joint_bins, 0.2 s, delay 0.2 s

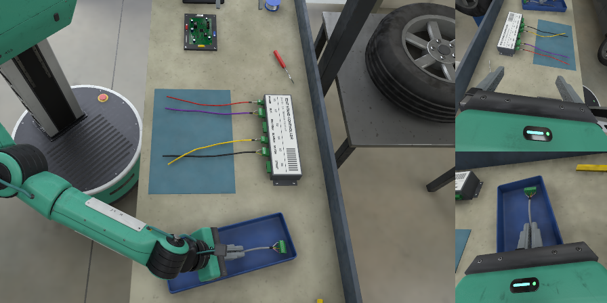R joints 70 2 -54 26 -90 48 -55, 898 -11 24, 44 65 -62, 83 -56 0, 4. L joints -14 56 44 121 -82 85 -31, 449 466 202, 56 -54 -63, -70 -71 -2, 110. Torso joints 584. Camera 954 -217 937, -26 38 -89, 73 68 8

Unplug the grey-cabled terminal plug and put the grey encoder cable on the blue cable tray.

128 128 128 128 128 128 128 0 128 128 128 128 128 128 128 255 128
